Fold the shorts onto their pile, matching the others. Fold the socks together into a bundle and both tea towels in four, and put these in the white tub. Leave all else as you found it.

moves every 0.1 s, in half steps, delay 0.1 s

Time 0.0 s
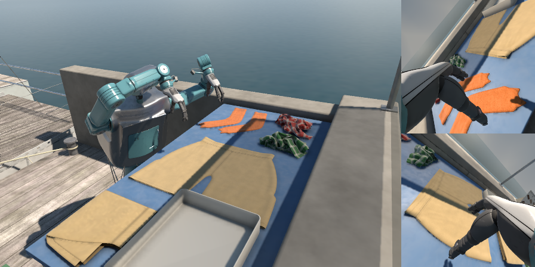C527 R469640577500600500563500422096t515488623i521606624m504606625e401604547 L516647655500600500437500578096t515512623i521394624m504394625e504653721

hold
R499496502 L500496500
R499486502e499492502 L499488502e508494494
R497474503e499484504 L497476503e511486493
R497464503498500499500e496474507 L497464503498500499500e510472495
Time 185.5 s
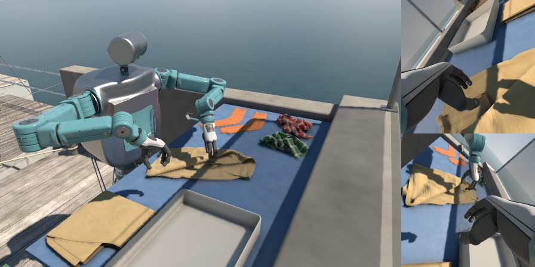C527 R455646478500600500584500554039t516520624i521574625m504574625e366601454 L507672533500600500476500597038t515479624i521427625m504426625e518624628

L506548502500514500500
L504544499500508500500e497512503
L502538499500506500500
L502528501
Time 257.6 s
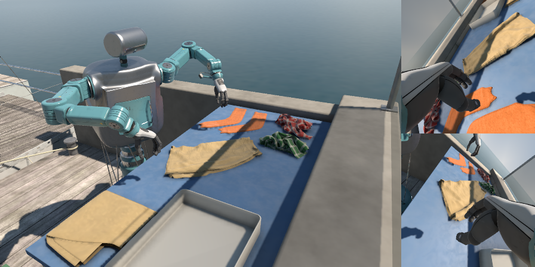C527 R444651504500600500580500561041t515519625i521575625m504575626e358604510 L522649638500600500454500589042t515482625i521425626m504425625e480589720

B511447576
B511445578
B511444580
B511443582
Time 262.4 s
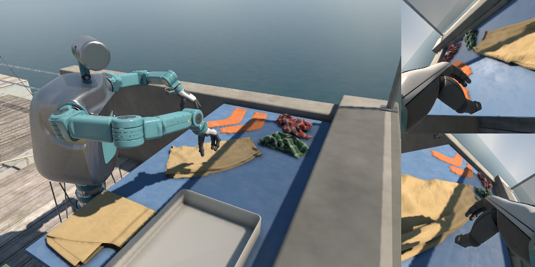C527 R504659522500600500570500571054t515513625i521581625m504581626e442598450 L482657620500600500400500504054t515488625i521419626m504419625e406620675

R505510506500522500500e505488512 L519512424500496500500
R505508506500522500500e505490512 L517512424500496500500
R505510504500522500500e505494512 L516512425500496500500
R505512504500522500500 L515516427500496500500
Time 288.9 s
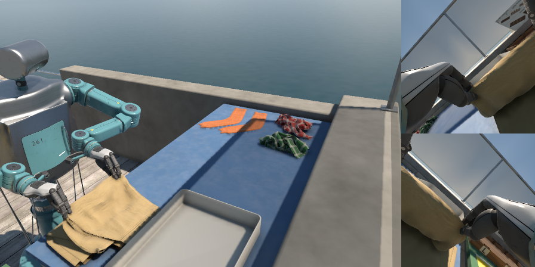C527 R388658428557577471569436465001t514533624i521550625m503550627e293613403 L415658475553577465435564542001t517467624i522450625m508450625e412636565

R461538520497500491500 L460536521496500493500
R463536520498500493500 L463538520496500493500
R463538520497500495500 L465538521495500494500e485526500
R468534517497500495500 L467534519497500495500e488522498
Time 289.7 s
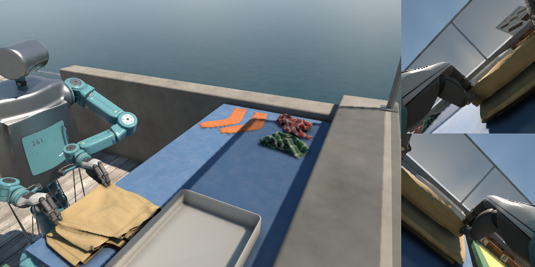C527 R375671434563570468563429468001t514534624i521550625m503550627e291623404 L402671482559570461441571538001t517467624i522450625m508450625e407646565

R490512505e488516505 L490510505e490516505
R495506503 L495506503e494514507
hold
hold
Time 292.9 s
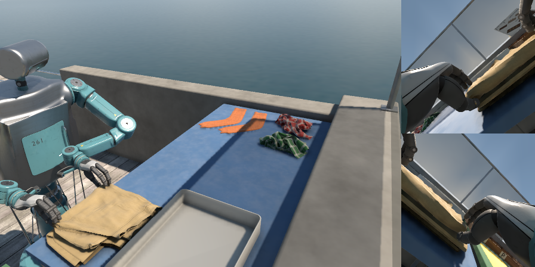C527 R371674437564569467562428468038t515520624i521573626m504573625e289627405 L398674485560569460442572539038t515480624i521427625m504427625e404652568

R490504505 L493502508e493514515
L496502507
hold
hold
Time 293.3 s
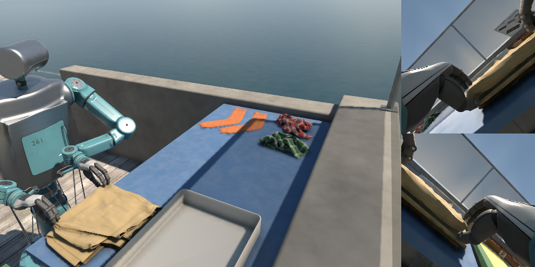C527 R369675437564569467562428468038t515520624i521573626m504573625e288627405 L397675486560569460443572539038t515480624i521427625m504427625e403654570

hold
B496500500
B484501500
B469501500
B461502500
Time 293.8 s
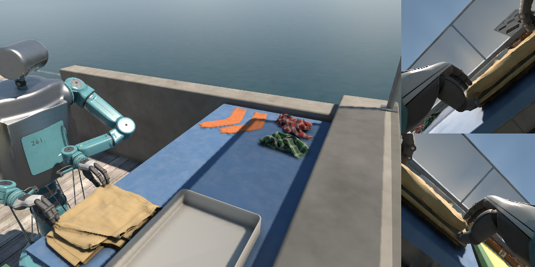C527 R368675438564570467562428468038t515520624i521573626m504573625e286627406 L395675487560570460442572539038t515480624i521427625m504427625e400654571

B466501500
B480501500
hold
hold
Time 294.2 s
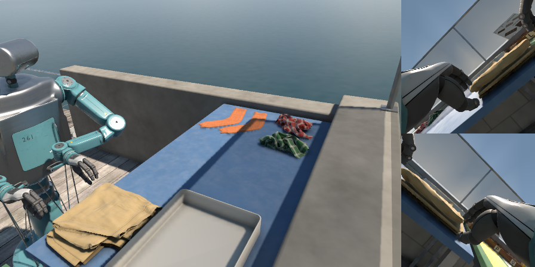C527 R354674446564569467562428468038t515520624i521573626m504573625e274627413 L382674495560569460443572539038t515480624i521427625m504427625e388654578

hold
hold
hold
hold
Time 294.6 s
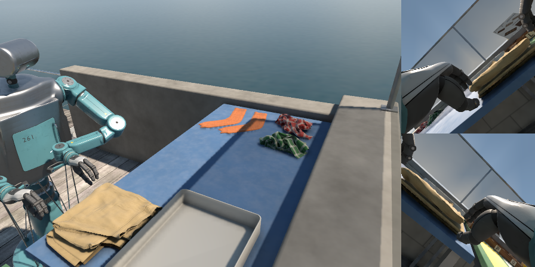C527 R355675445564569467562428468038t515520624i521573626m504573625e274627413 L383675494560569460443572539038t515480624i521427625m504427625e389654578

R507494496t500497500i500503500m500503500 L505494497502502501500t500503500i500497500m500497500
R512488493 L511484497501504502500
R522482490500498500500 L520476496503504505500
R527478487 L527470493503506505500
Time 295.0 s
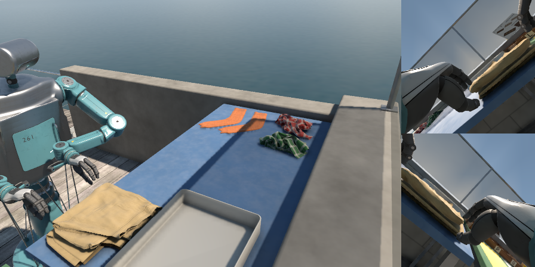C527 R357673444564569467562428468042t515518624i521575626m504576625e274626413 L385673494558570460442571540042t515482624i521425625m504424625e391652579

R531474486499498502500 L536466492504508507500
R534468489501498502500 L546460493506508508500e533456522
R542460494505500506500 L558458494507506511500e534448525
R544458499505502512500 L566456495509504511500e532446526
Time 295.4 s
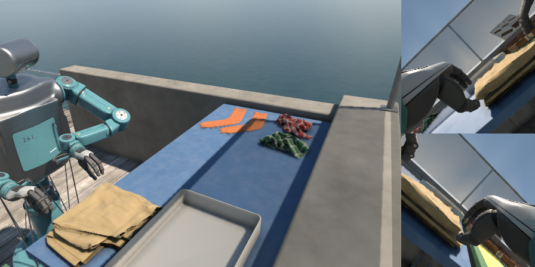C527 R363668442564570468563429469043t515518624i521576626m504576625e275623412 L392666492553574459441567545043t515483624i521424625m504424625e395646582

R546456506506502514500 L573454499509502511500e529446529
R547456512509502513500 L577456502509502511500e526446533
R546458520509502513500 L580460505511502514500
R545464524506502514500 L582466506511502514500
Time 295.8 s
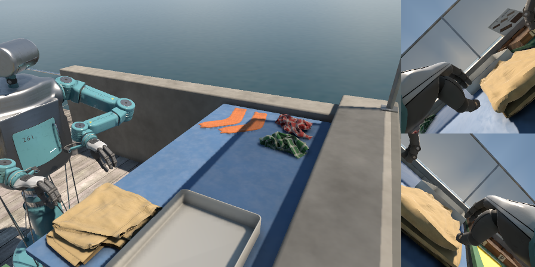C527 R374658444556578472569437464043t515518624i521576626m504576625e286616412 L408656492545582464436557552043t515483624i521424625m504424625e402632590

R540472527506502514500e564472511 L582474506509504511500
R535480529508502515500e559472511 L582482506509502511500
R532490533508504515500e560482516 L582490506507500511500
R528496538508504515500e563486521 L580496503506500508500
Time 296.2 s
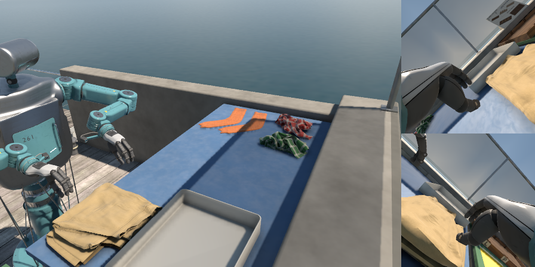C527 R381653449548584475574446461043t515518624i521576626m504576625e296611413 L423652494537588469433548556043t515483624i521424625m504424625e404625595

R528500540508504515500 L580500503505500506500
R530500540510504516500 L580502503505500506500
R530502545510506516500 L582506504505500506500e504480493
R530502545510506516500 L580508503505500506500
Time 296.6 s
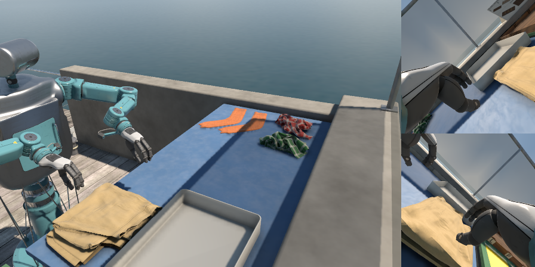C527 R387653457537590479579457455043t515518624i521576626m504576625e308609418 L441652495532591473430542558043t515483624i521424625m504424625e405621596

R529504542509504513500 L574510503505500506500
R524506538507502511500 L566512503505500506500
R519506533505502510500 L556512502503498503500
R519506529504502507500e530494524 L544512501503498503500
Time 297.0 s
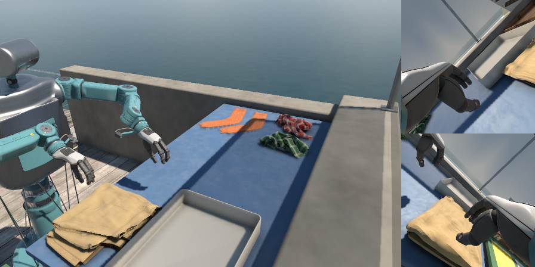C527 R392654467527595484581468450043t515518624i521576626m504576625e320609425 L456654496528593476428537560043t515483624i521424625m504424625e406618592

R515506521505502506500 L533510502
R511502514503502505500 L523508501
R504502507 L513506500500500500500
hold
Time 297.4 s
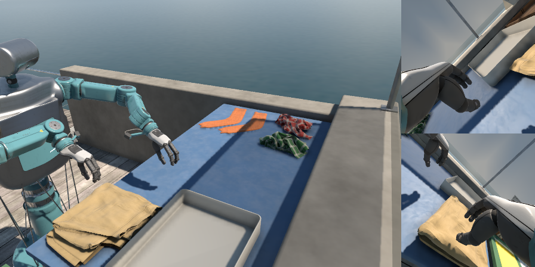C527 R395655472521597486582474448043t515518624i521576626m504576625e325608430 L464656496527594478427535560043t515483624i521424625m504424625e405618588

hold
hold
B501501501
B504506502
B507512505
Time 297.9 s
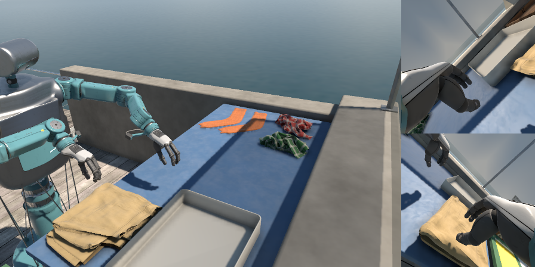C527 R396655472522597486582474448043t515518624i521576626m504576625e327608430 L465656496527594478427535559043t515483624i521424625m504424625e406618589

L503502503 B510518508
B514524511
B518530513
B520536516
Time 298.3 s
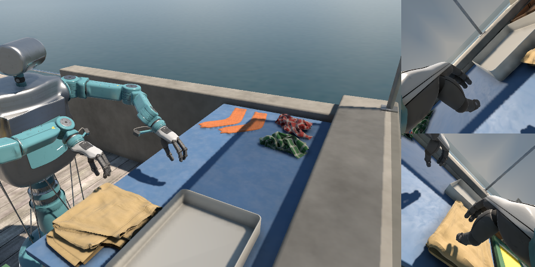C527 R406655481522597487583474450043t515518624i521576626m504576625e340608438 L475656507527594479426535557043t515483624i521424625m504424625e415618599

B523540518
B525545520
B528549522
B530553523
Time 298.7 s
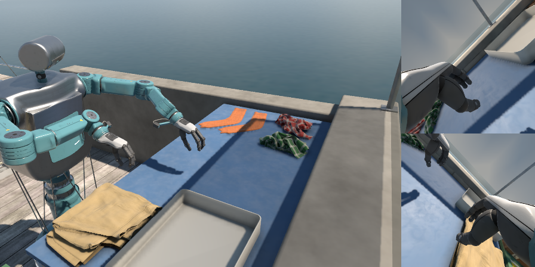C527 R428655500523597488586474455043t515518624i521576626m504576625e366608454 L495656530529594481423535553043t515483624i521424625m504424625e430618620

B531555525
B532558526
B533560526
B534561527
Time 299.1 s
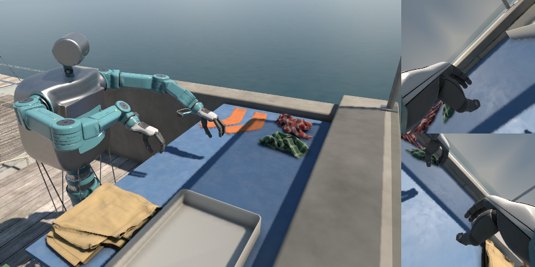C527 R452655523523597489589474461043t515518624i521576626m504576625e389608471 L516656558530594482419535548043t515483624i521424625m504424625e444618640

B535562528
B535562527
B534561527
B533560527
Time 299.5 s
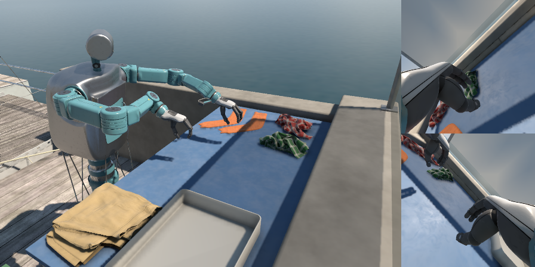C527 R483655559524597491592474470043t515518624i521576626m504576625e429608505 L544656600531594485415535540043t515483624i521424625m504424625e466618679

B532558526
B531555524
B529552523
B527548521
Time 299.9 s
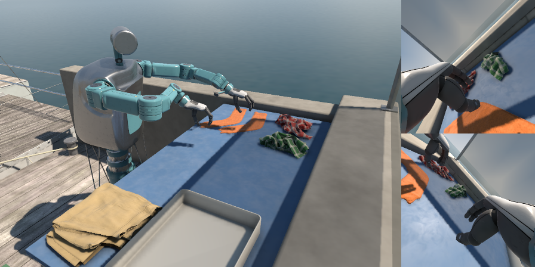C527 R505655591525597493594474477043t515518624i521576626m504576625e455608532 L563656636532594488412535533043t515483624i521424625m504424625e479618708

B525544520
B523539518
B520534515
B517529512
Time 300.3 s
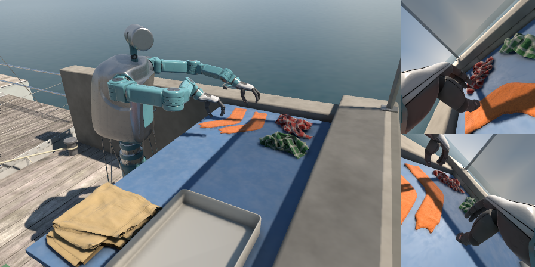C527 R520655616525597495595474483043t515518624i521576626m504576625e473608553 L576656665533594489410535528043t515483624i521424625m504424625e487618730

B513523510
B510517508
B506511505
B503505502
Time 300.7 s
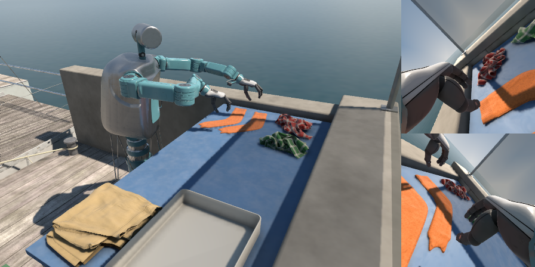C527 R527655628525597495596474485043t515518624i521576626m504576625e480608561 L581656678533594490410535525043t515483624i521424625m504424625e490618739

hold
hold
hold
hold
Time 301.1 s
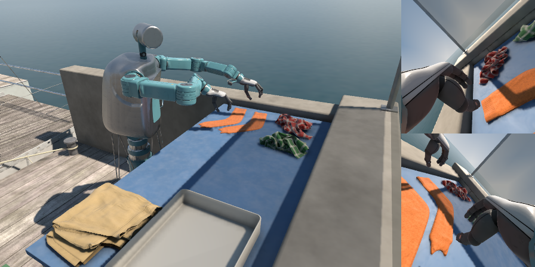C527 R528655630525597496596474485043t515518624i521576626m504576625e481608563 L582656680533594491410535525043t515483624i521424625m504424625e490618740

R501508502499500502500t500503500i500498500m500498500 L503508503501500502500t500498500i500502500m500502500
R503516505501500504500t500502500i500499500m500499500 L507514506501502504500i500501500m500501500
R503528509502500507500t501510499i500494499m500497499 L510524509502502509500t501490499i500506499m500503499
R505536512502502509500t500502500i500497500m500498500 L511534512503502511500t500499500i500502500m500502500
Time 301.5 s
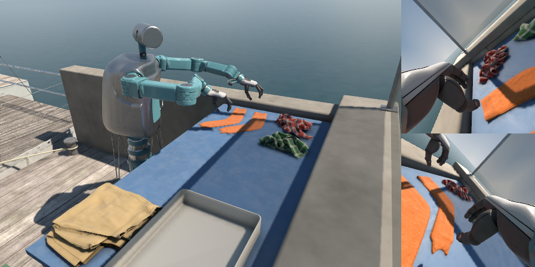C527 R528657630524597496596476485040t515519624i521575626m504575625e481609563 L582658680532594491409533526041t515481624i521425625m504425625e490618740

R505546512503502511500t500505499i500496499m500498499 L513544512504502514500t500497500i500503500
R507552512504502514500t501513497i500491498m500494499 L515550513506502516500t501486497i500509498m500506499
R505556510504502516500t500499500i500499500m500500501e504522514 L514554510506504516500t499500500i500501500m500501500
R506558508502500515500t500505499i500496500m500498500e502520513 L512556508506504516500t500491498i500506499m500504499
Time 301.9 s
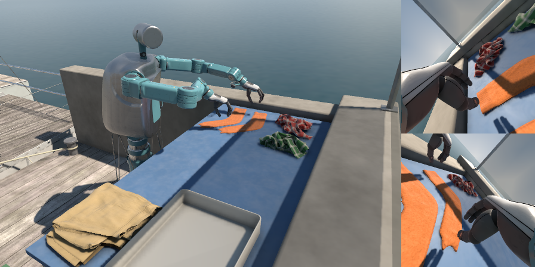C527 R529666633516599497597484484028t516527623i521569624m504572624e482614566 L585667683522597493407523528030t516475624i521430625m504428625e492620735

R505558506502500513500t499492502i500505502m500501501e500524508 L509556505506502516500t499507502i500496502m500499501
R502556501503502511500i500503501 L504552501504500514500i500497501
R500550500502500509500 L500550500505500510500
R500542500503500505500 L502542501504500507500
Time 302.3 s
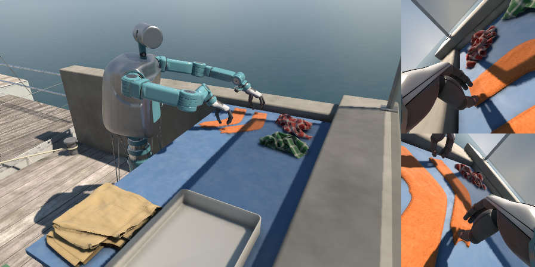C527 R529680634504600499598495482032t515524624i521570626m504571625e482621569 L586680684509600497405510530031t515475624i521430626m504429625e493624722

R500530500501500502500 L502530499502500507500
R501522498501500502500 L501522498
R502512501 L500512500
R500504500499500502500
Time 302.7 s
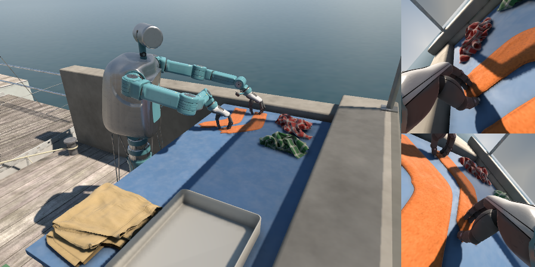C527 R529686634502600500598498483033t515523625i521570626m504571625e482623569 L586685684505600498405506531033t515477625i521429626m504429625e494625715

Ri500501500 Lt500501500
hold
Rt500504500i500497500m500497500 Lt500497500i500503500m500503500
R502504501t500506500i500495500m500495500 L502506501t500495500i500506500m500505500
Ri500495500 Lm500505500
